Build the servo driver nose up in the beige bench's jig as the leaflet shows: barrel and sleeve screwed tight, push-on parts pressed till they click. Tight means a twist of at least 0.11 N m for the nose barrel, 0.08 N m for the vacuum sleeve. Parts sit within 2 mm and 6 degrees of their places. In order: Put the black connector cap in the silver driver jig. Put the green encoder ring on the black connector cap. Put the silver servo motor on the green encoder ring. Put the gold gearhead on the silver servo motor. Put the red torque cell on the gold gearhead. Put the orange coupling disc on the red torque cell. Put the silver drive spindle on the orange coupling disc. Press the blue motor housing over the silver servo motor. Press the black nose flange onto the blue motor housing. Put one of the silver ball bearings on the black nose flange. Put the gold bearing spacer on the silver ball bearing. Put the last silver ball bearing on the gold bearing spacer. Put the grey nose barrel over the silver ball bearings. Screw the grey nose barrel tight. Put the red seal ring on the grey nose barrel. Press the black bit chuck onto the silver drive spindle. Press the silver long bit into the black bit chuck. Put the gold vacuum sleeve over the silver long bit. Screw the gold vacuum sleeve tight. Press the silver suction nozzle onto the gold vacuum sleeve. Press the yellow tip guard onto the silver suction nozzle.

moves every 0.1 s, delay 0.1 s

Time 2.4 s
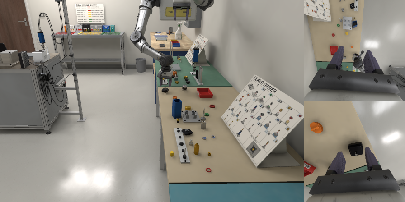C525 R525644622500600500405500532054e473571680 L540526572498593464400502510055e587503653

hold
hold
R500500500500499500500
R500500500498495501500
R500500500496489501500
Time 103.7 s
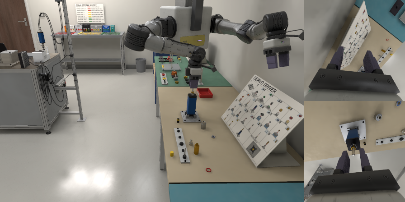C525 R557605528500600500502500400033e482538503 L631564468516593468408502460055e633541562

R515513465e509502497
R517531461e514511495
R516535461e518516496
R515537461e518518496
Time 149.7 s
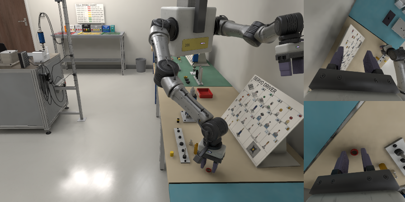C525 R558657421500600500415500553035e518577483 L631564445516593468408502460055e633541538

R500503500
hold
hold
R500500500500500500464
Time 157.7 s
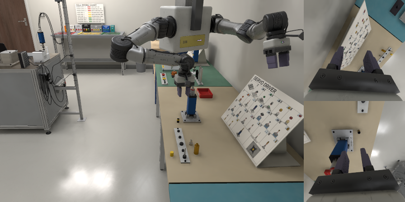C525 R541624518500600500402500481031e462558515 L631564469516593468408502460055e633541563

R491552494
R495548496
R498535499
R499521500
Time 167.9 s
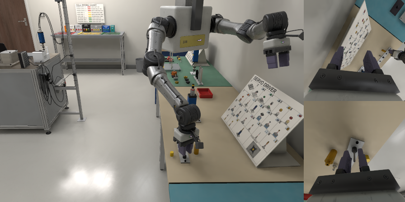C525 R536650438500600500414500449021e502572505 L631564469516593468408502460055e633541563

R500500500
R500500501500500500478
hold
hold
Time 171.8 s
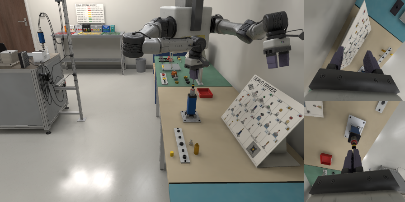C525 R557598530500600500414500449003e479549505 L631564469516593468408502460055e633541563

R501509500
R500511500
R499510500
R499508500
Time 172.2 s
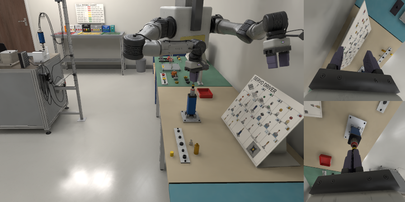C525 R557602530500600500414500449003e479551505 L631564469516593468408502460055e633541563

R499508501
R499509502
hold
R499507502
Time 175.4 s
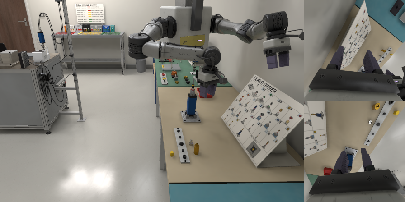C525 R563604476500600501414500449036e486550503 L631564469516593468408502460055e633541563

R484532462
R483532462
R483533462
R484536466
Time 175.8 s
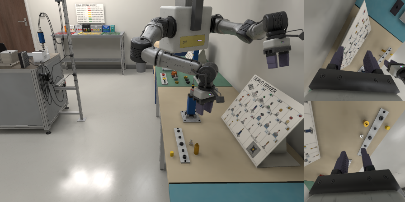C525 R556618459500600501414500449036e489556503 L631564469516593468408502460055e633541563

R487540471
R491543481
R495542490e516518502
R498532497e512512501
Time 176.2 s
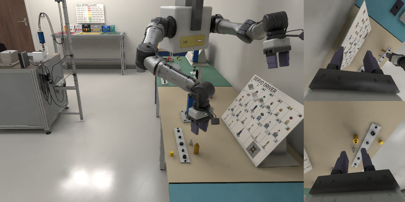C525 R551635448500600501414501449036e497564503 L631564469516593468408502460055e633541563

R500520499
R500510500
R500503500
hold
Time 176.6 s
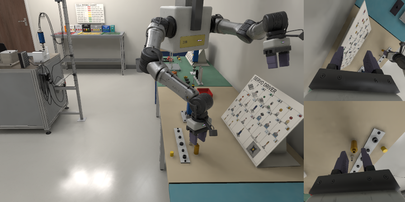C525 R550642448500600500414500449036e499567504 L631564469516593468408502460055e633541563

R500500500
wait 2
R500506500
R501512500
R501519501
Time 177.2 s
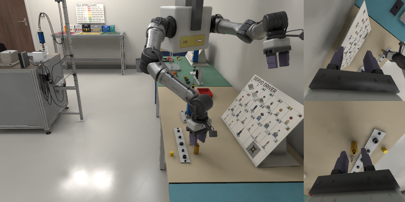C525 R551645448500600500414500449036e500568504 L631564469516593468408502460055e633541563

R500522501
R500518500
R500512500
hold
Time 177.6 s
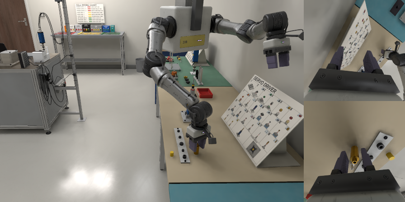C525 R551653448500600500414500449036e503573505 L631564469516593468408502460055e633541563

hold
R500500500500500500464
hold
hold
hold
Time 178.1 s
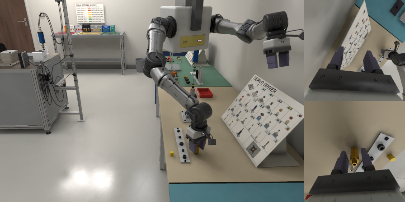C525 R551653448500600500414500449031e503573505 L631564469516593468408502460055e633541563

hold
hold
hold
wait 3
R500492503500496500500
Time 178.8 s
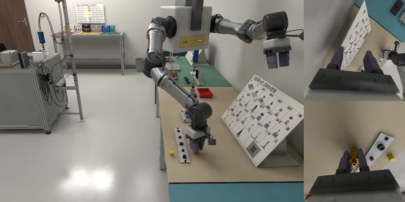C525 R551653448500600500414500449021e503573505 L631564469516593468408502460055e633541563

R501483507500489500500
R501479514500477500500
R501479522500466500500
R501479526500461500500e476483499
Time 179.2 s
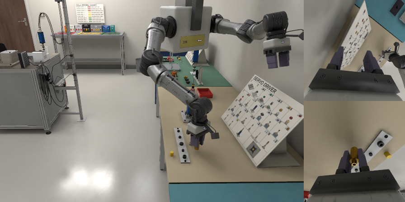C525 R551646453500600500430500429021e494568505 L631564469516593468408502460055e633541563

R502478527500460500500e479482499
R503478526501460500500
R502478526501460500500
R502478527501460500500
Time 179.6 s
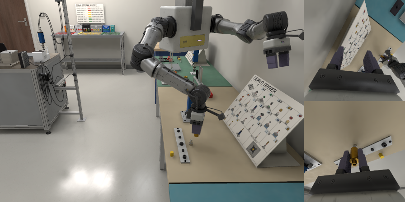C525 R552636465500600500483500401021e485561505 L631564469516593468408502460055e633541563

R502478526500460500500
R502479526500460501500e488486501
R502479526500460501500e489486501
R502478527501460500500e491489501
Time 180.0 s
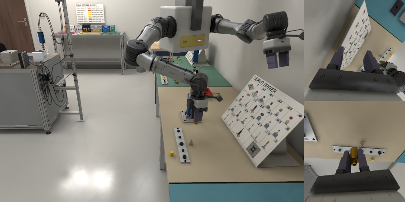C525 R553627476500600499543499410021e480556506 L631564469516593468408502460055e633541563

R502478527501460500500e492489501
R502479526500460500500e493488501
R503479526500460500500
R503478526501460500500
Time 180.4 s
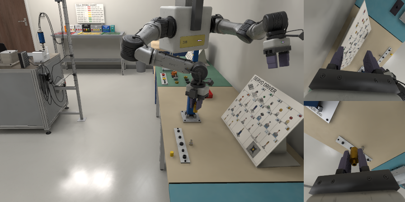C525 R554617488500600499587499451021e476551506 L631564469516593468408502460055e633541563

R502478526501460500500
R502478526500460500500
R502479527500460500500
R502479526500460500500
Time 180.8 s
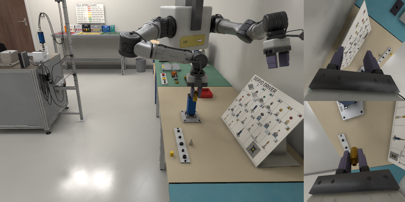C525 R555608500500600499599500511021e474547507 L631564469516593468408502460055e633541563

R502479526501460501500e500489499
R502478526500461501500e503486498
R503479526500461500500
R502479527501460500500
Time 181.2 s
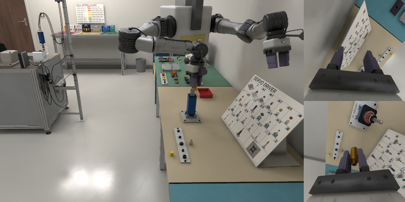C525 R555598511500600499576500565021e474542506 L631564469516593468408502460055e633541563

R502478527501460500500
R502480525500460500500
R502482524500460500500
R502487521501461500500e509491498
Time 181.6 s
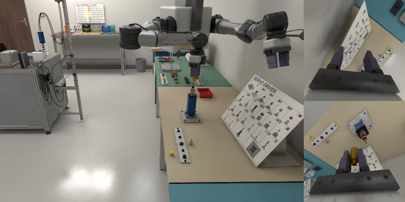C525 R556589523501600499524500597021e477539505 L631564469516593468408502460055e633541563

R502493518500464501500
R501501512500476500500
R501507507500488500500
R500506503
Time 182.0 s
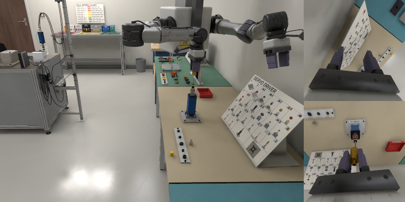C525 R557588530500600500479500598021e479538504 L631564469516593468408502460055e633541562

R500502501
hold
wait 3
R500500499
hold
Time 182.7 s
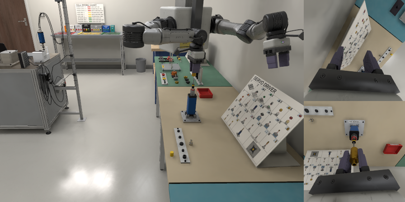C525 R557589530500600500478500597021e479538504 L631564469516593468408502460055e633541563

R500500499
hold
hold
R500502500
R501506500
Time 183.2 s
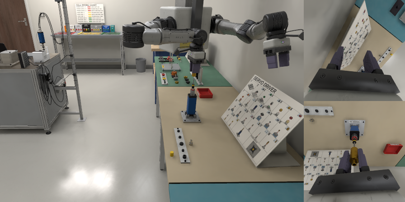C525 R557589530500600500478500598021e479539504 L631564469516593468408502460055e633541563

R501512500
R500516501
R500518501
R500518500
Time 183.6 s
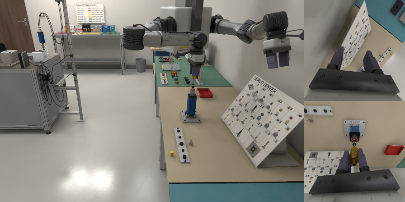C525 R557595530500600500478500598021e480542504 L631564469516593468408502460055e633541563

R500518500
R500518500
R500517500
R500514500
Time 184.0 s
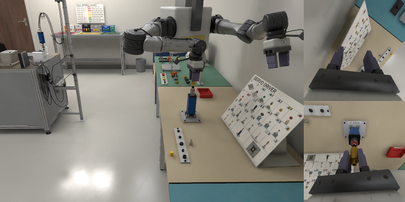C525 R557603530500600500478500598021e480547504 L631564469516593468408502460055e633541562

R500510500
R500506500
hold
hold
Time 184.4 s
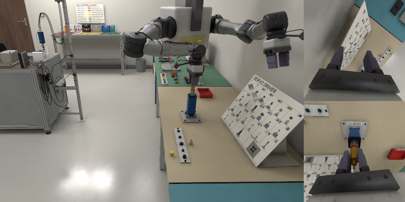C525 R557606530500600500478500598021e480548504 L631564469516593468408502460055e633541563

R500500500500524500500
R500501500500548500500e499501500
R500501500500556500500
R500501500500556500500
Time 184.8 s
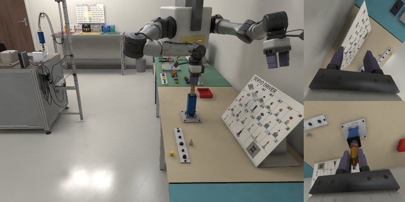C525 R557607530500600500524500597021e480549504 L631564469516593468408502460055e633541563

R500501500500556500500
R500501500500556499500
R500501500500556499500
R500501500500557500500
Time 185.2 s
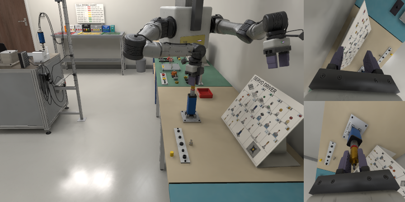C525 R557607530500600500589500546021e479552505 L631564469516593468408502460055e633541563

R500501500500557500500e500503501
R500501501500557500500
R500501501500556500500
R500501500500556500500
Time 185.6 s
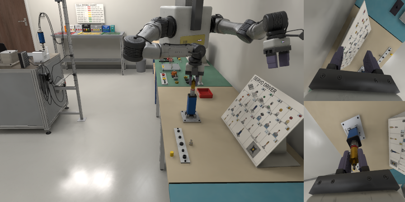C525 R557607530500600500593500463021e479554506 L631564469516593468408502460055e633541563

R501501500500557500500
R501501500500557500500
R501501500499556500500e500504500
R500500500499556500500
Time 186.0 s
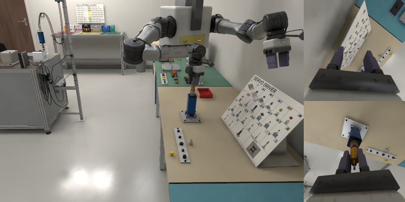C525 R557607530499600500532500405021e479557506 L631564469516593468408502460055e633541563

R500500500500556499500
R500500500500557499500
R500500500500557500500
R501500500500556500500e500504501
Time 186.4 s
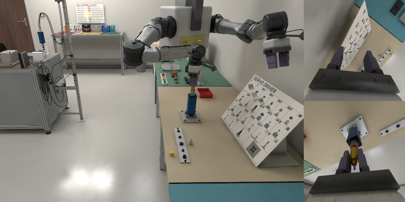C525 R557607530500600500449500414021e478560507 L631564469516593468408502460055e633541563

R501500500500556500500
R500500500500556500500
R500500500500557500500
R500500500500557500500e499504501
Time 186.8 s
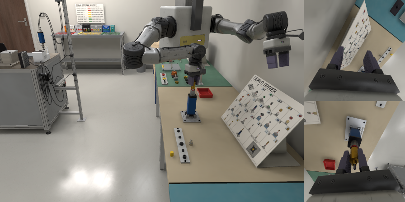C525 R557607530500600501402500482021e478563508 L631564469516593468408502460055e633541563

R500500500500556500500
R500500500500556500500
R500500500500556500500
R500500500500552500500
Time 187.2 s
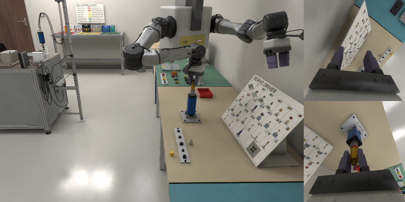C525 R557607530500600500422500562021e478565508 L631564469516593468408502460055e633541563

R500500499500533500500
R500501500500512500510
hold
hold
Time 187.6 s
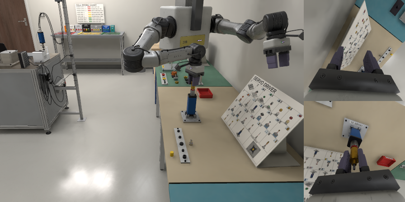C525 R557607530500600500453500588021e478567509 L631564469516593468408502460055e633541563

hold
hold
hold
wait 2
R500499500500476500500e500493498
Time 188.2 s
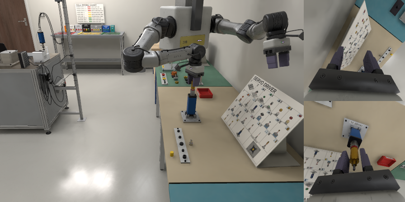C525 R557607530500600500452500588031e478567509 L631564469516593468408502460055e633541563

R500499500500452500500
R500500499500444500500
R500501500500443500500
R500500500500442500500
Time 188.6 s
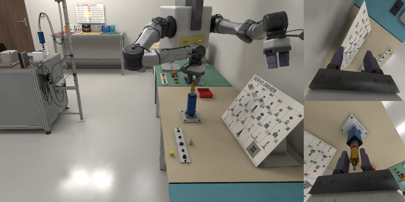C525 R557607530500600500408500539031e478564508 L631564469516593468408502460055e633541563

R500499500500443500500e501491497
R500500500500443500500
R500500500500443500500
R500500500500443500500
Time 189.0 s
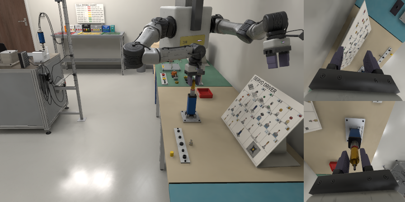C525 R557607530500600500407500464031e478561507 L631564469516593468408502460055e633541563

R500500500500442500500
R500500500500443500500e501491498
R500500500499443500500
R500500499499443500500
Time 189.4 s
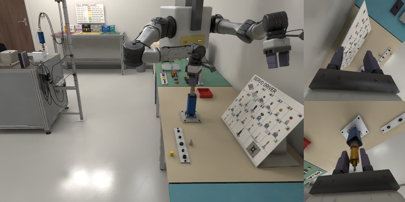C525 R557607530500600500478500403031e479558506 L631564469516593468408502460055e633541563

R499500500500443501500
R500499500500443500500
R500500500500443500500
R500500500500443500500e501491498
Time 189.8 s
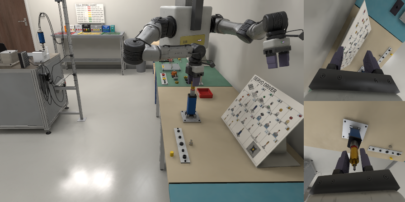C525 R557607530500600500560500420031e479556506 L631564469516593468408502460055e633541563

R500500500500443500500
R500500500500443500500
R500500500500443500500
R500500500500443500500
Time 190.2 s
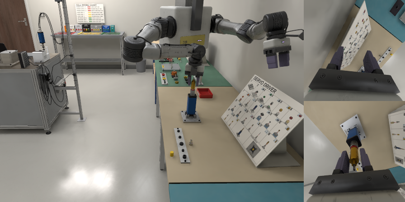C525 R557607530500600500600500494031e479553505 L631564469516593468408502460055e633541563

R500500500500443500500
R500500500500443500500e502493499
R500500500500443500500
R500500500500443500500
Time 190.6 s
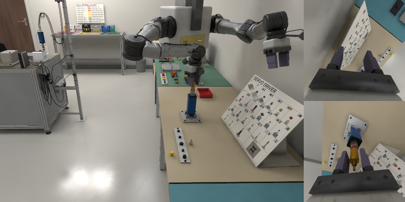C525 R557607530500600500569500572031e480550505 L631564469516593468408502460055e633541563

R500500500500445500500
R500500500500454500500e502494499
R500500500500465500500
R500499500500470500500
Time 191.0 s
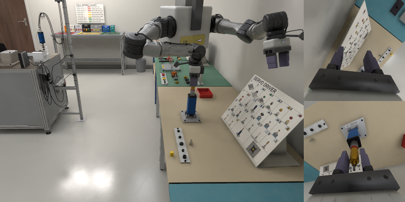C525 R557607530500600500501500600031e480548505 L631564469516593468408502460055e633541563

R500500500500474500500e505486498
R500500500500485500500
R500499500500495500479e501493499
Re501497500
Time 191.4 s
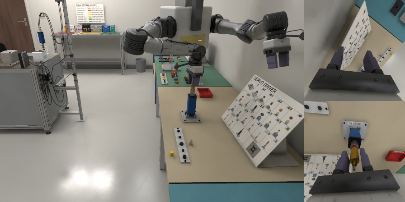C525 R557607530500600500471500596031e481544504 L631564469516593468408502460055e633541563

hold
hold
hold
hold
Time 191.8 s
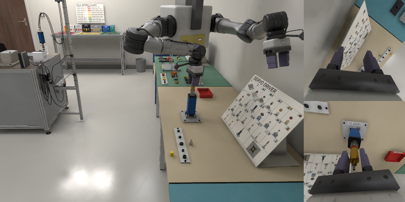C525 R557607530500600500471500596022e481544504 L631564469516593468408502460055e633541563

hold
hold
R500500500500506500500
R500500500500527500500
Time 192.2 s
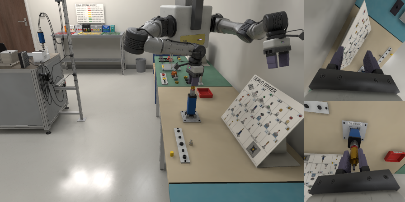C525 R557607530500600500474500597021e481544504 L631564469516593468408502460055e633540563

R500500500500547500500
R500500500500555500500e498503500
R500500500500557500500
R500500500500557500500
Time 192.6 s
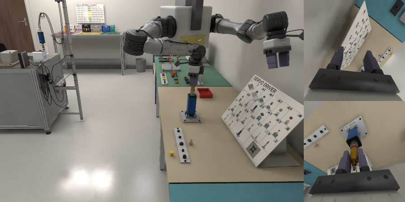C525 R557607530500600500549500587021e481546504 L631564469516593468408502460055e633541563

R500500500500557500500
R500500500500557500500
R500500500500557500500
R500500500500557500500e500504501
